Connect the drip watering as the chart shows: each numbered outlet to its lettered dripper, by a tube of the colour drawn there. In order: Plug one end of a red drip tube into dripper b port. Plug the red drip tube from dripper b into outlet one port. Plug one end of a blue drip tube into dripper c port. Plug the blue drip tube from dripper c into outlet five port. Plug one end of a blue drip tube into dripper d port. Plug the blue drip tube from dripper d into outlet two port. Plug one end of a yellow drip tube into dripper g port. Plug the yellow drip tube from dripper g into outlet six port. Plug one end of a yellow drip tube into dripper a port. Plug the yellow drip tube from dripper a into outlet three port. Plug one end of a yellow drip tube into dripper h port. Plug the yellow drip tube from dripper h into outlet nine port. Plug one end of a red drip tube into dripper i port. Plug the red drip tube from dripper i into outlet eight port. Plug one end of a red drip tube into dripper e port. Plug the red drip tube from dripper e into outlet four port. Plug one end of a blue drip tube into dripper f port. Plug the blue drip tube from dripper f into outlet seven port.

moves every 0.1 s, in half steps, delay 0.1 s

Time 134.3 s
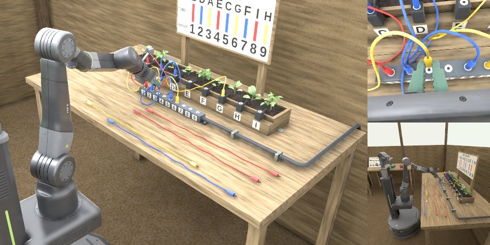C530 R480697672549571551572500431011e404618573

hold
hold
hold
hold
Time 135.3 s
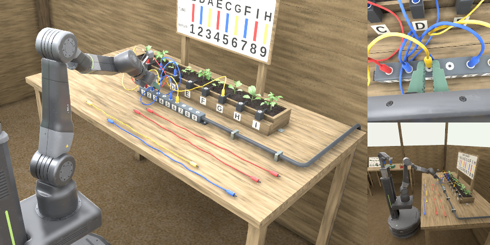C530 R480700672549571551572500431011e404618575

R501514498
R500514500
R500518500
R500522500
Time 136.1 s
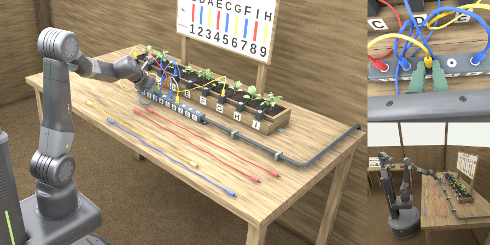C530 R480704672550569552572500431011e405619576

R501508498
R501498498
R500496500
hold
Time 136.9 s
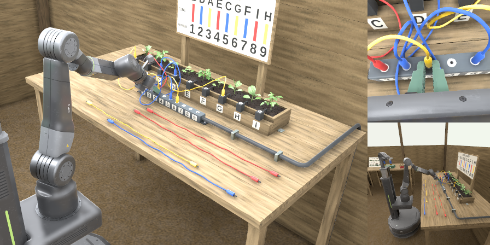C530 R480703672549571551572499431019e405619576

R501498498
R499498496
R494492492
R486480485
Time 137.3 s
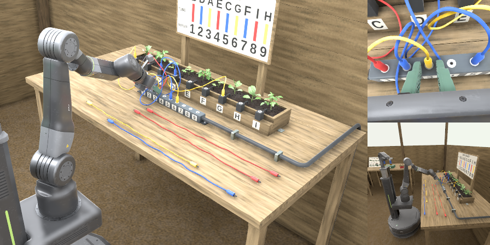C530 R480703672549571551572499431024e404618575

R476466476498498501500
R472456462492494500500
R470448447487490500500
R476446432479486500500
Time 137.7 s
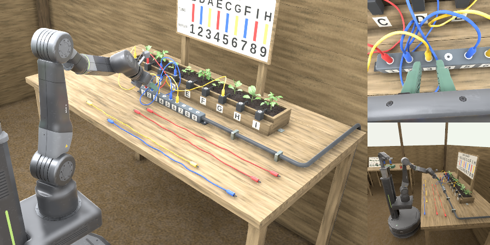C530 R475696666548573549574497433024e399616565

R485448418468478501500
R500458408458472500500
R516468398450466500500
R530476392446462500500
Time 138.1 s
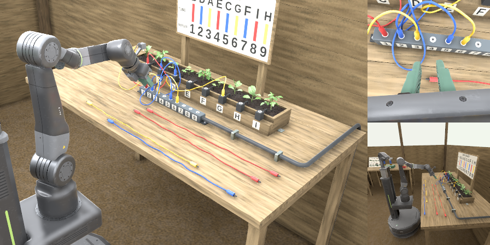C530 R473686648540583538584482449024e395616554

R540480389442460499500
R542486387440460499500
R545492386440460499500
R545500384440460499500
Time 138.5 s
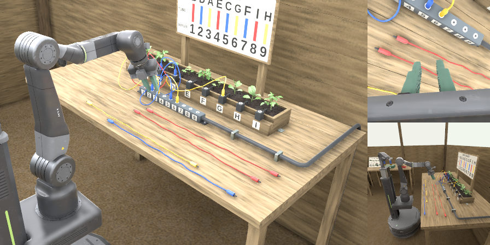C530 R481682625533593512594468487024e395616555

R548506383440460499500
R548514381440460499500
R548522381440460497500
R548528381442460497500
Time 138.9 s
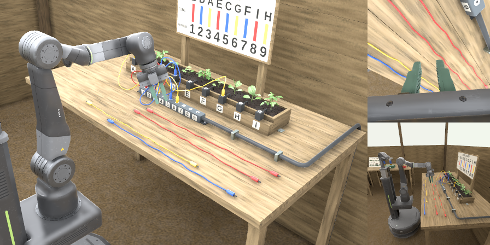C530 R491684600535592483591470529024e397616556

R550530381442462497500
R549536385446466498500
R547544393452468498500
R540546408463474497500
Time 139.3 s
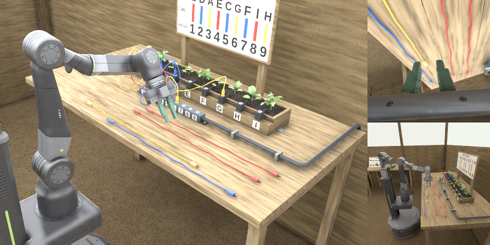C530 R501691576544580460579487560024e400616557

R533544424471480498500
R525538445480486498500
R517530463488492498500
R508518480494496498500
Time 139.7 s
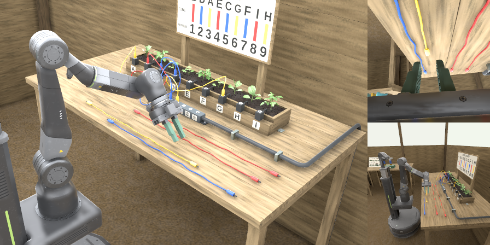C530 R507699562550572452570499572024e404616558

R503506490
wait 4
R499500502
hold
R499500502
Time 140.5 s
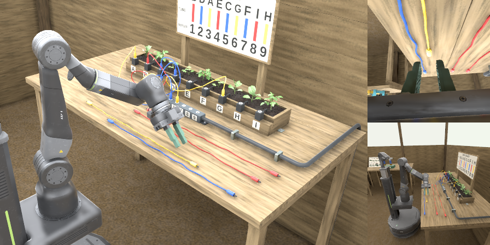C530 R508701560551571451569500572024e404616559

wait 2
R504504493
R512510487
R521518477
R530526469
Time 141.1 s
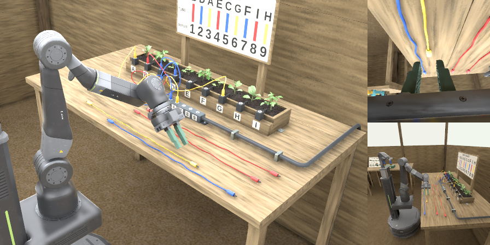C530 R510703558551571452569500572024e407616559

R534532464
R533534466498502499500
R525530474
R515526484500500500500
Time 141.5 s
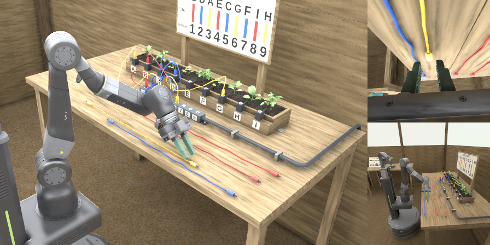C530 R518710551551571451570500572024e415618561

R507518490
R504512495
hold
hold
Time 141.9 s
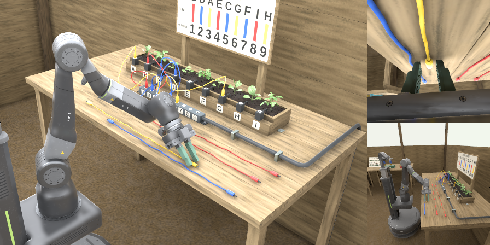C530 R519713549551571451569500572024e418619561

hold
R499498502500500500476
hold
hold
R498500499
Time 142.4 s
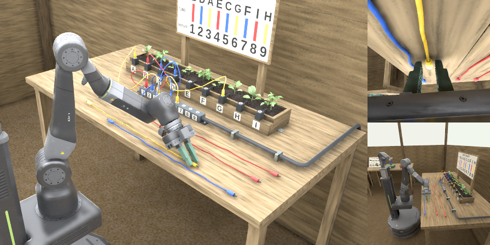C530 R519713549551571451569500572011e418619561

hold
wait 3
R499490502502502501500
R502480507504504499500
R508464515511508499500
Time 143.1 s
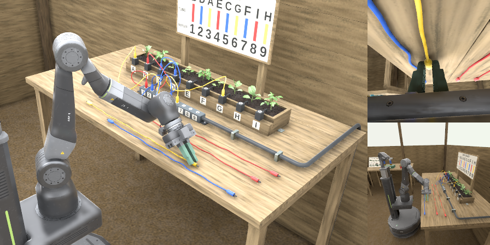C530 R519711550550572451570499571011e417618561

R513452525519512499500
R520436537527520500500
R526426552535526500500
R533420564543532503500
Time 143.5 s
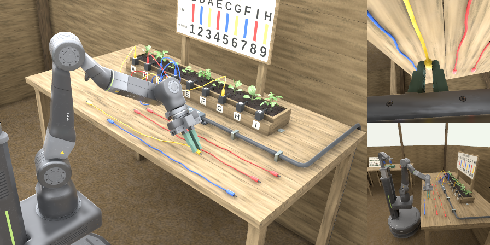C530 R524699558544580459579486559011e415618562

R539418572549536502500
R543418580554538502500
R546420583556538500500
R549428588556538500500
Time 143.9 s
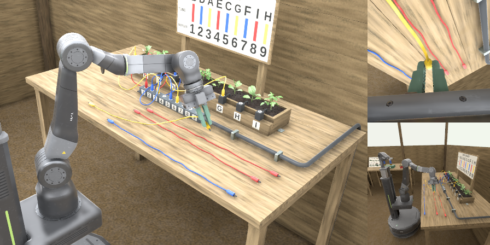C530 R534680576534593486593469522011e423620565

R552438591556540500500
R558452599556540500500
R561464602556540500500
R566476607556540500500
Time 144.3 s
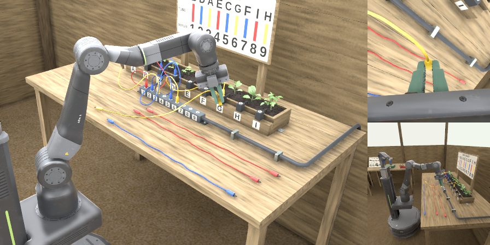C530 R545671595533594511594469486011e435625570

R569484611557540498500
R569490611557538498500
R566492606554538500500
R560504591548534500500
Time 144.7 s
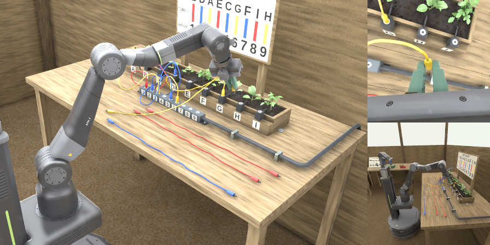C530 R559668618539585537585482450011e447632576

R551518574542530498500
R534536552534524498500
R519552533523518499500
R508558515515512500500
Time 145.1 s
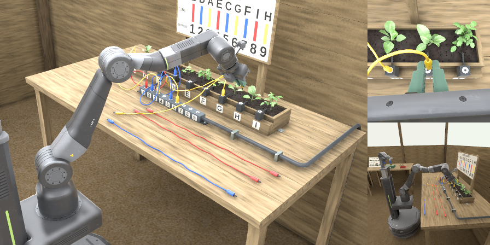C530 R567675631546574549575497434011e450635578

R501554502509508498500
R497542497504504499500
R495528496
R497514497
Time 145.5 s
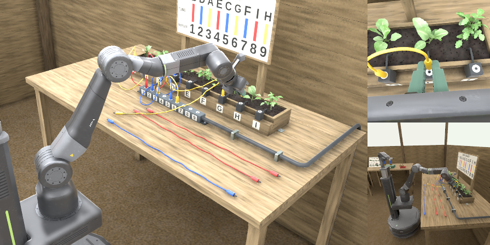C530 R568685631548571551572500431011e449634578

hold
hold
hold
hold
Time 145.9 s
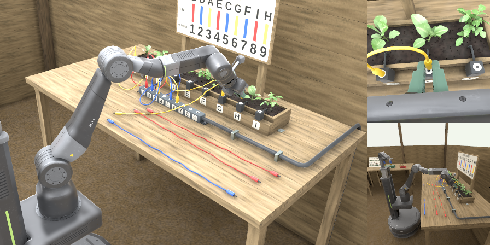C530 R568685631548572551572500431011e449634578

hold
R496496501
hold
hold
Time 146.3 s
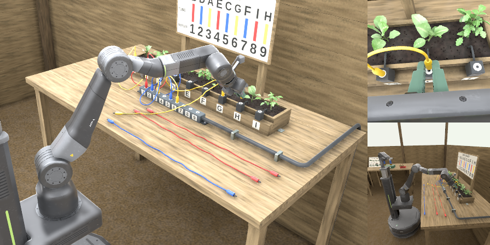C530 R567685631548572550572500431011e449634578

hold
hold
hold
hold
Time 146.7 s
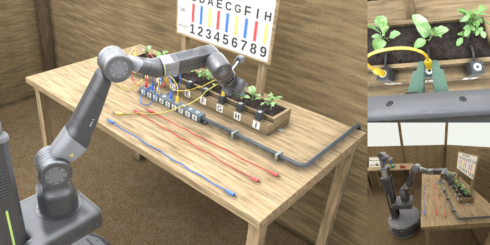C530 R567685631548572550572500431011e449634578

hold
R496508499
R496516501
R496516501
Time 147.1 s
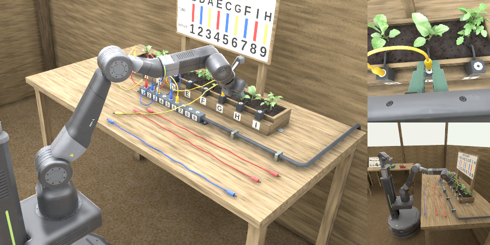C530 R567687631548572551572500431011e449634578

R498514499
R498514499
R498514499
R498518499
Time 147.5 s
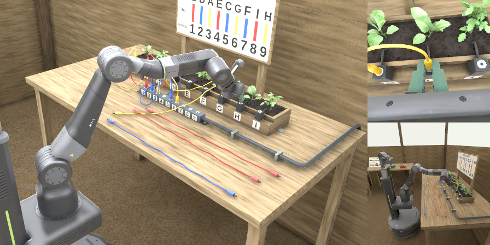C530 R567690631549571551572500431011e449634578

R498522499
R498524499
R498526499
hold
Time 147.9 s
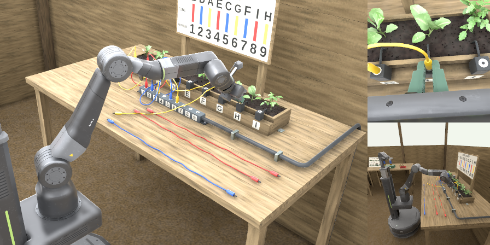C530 R567691631550570552572500431011e449634578

hold
R498508499
R498498499
R498496499
hold
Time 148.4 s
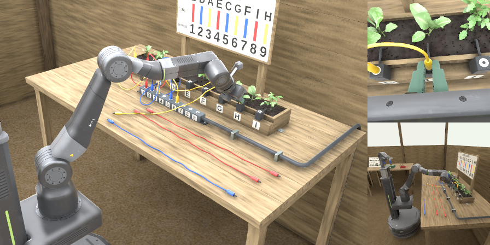C530 R567691631548571551572500431011e450634578

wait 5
R498494499501500498513
hold
hold
hold
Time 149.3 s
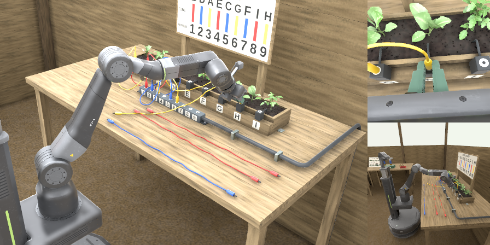C530 R567691631548572551573500431011e449634578

hold
R496500499
R495498496
R492492493
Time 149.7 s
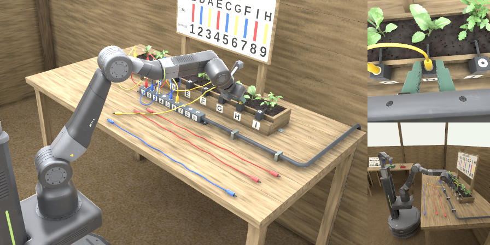C530 R567691631549571551572500431024e449634578

R485480487499502502500
R477468479
R463456470498502506500
R446450465494504513500
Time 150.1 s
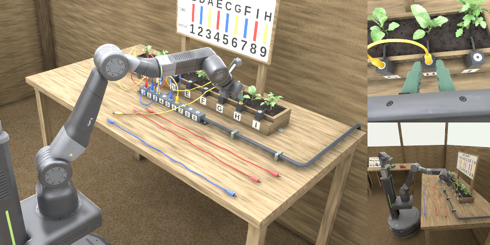C530 R562685627548573550572501430024e444631575

R428454468491510522500
R413464478487514529500
R397478490484518541500
R383494500479522550500
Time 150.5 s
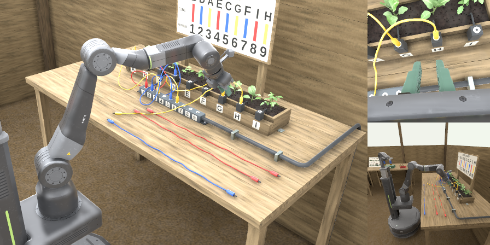C530 R545677622535585539564509423024e435626573

R376506511477524556500
R369514519476524560500
R364518522476526560500
R364522522475526561500
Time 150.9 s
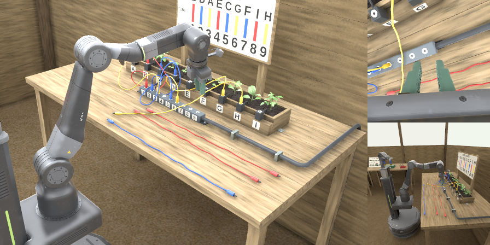C530 R518680625502598520543517411024e431625577

R363524524478526560500
R363526524479526556500
R363530526484528552500
R369534527488528548500
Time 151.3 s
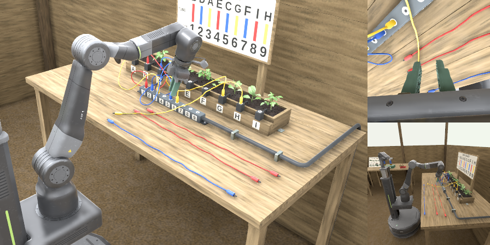C530 R490686630466594509517516403024e428624580

R375538527491526545500
R382544525489522543500
R396546521487516538500
R416544516486510531500
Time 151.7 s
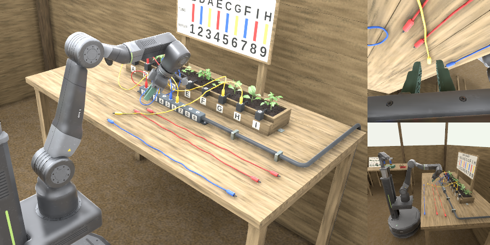C530 R465695635442581509498509400024e424623580

R438536513488502526500
R458524506490498520500
R476514503492496514500
R490506499
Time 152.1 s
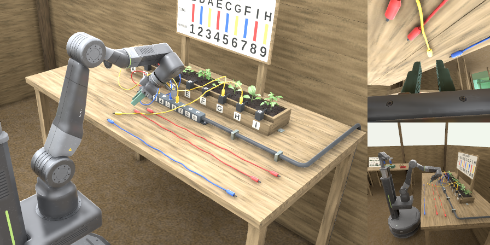C530 R456701637430571502497500400024e426625584

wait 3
R498500499
hold
R498502499
hold
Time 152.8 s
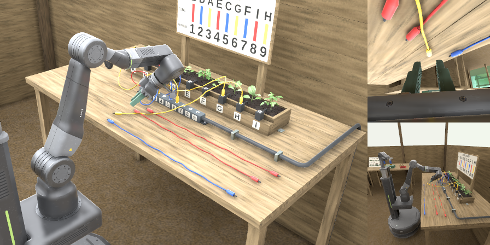C530 R456701637430571502497500400024e426625585

hold
hold
R490504499
R482510499
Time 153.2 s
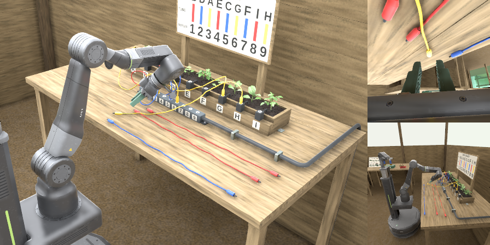C530 R455702637430571502497500400024e426625585

R466516500
R456524499
R450530500
R454534501
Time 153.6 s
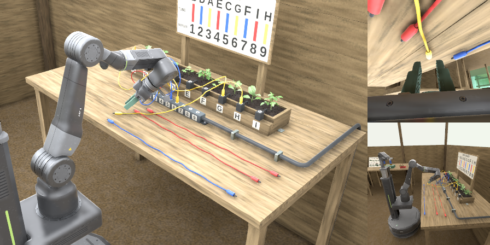C530 R447707637430571502497500400024e422624584

R464530502
R475524501500502500500
R485516500
R492510500
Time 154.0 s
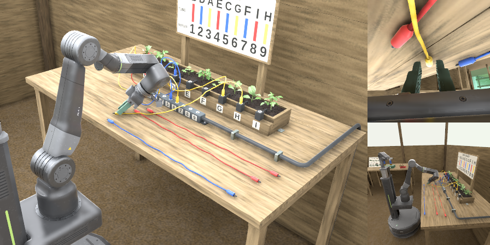C530 R441713637429571502497500400024e420623584

R496504499
hold
hold
R501500498502500501477
hold
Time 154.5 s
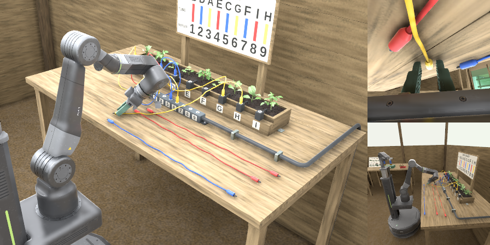C530 R441713637429571502497500400024e420624584

R499498498500500500500
R498498499
hold
hold
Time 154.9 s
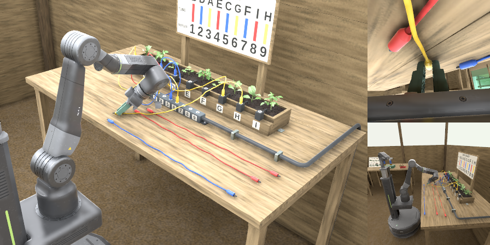C530 R441713637429571502497500400011e421624584

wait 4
R501498498
hold
hold
hold
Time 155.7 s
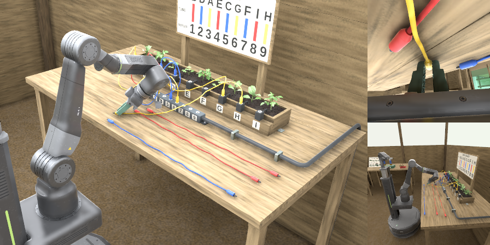C530 R441713637429571502497500400011e421624584

hold
R501490498501498498500
R505478497501498496500
R516464496505496489500
R530454497508492481500
R545442495511486470500
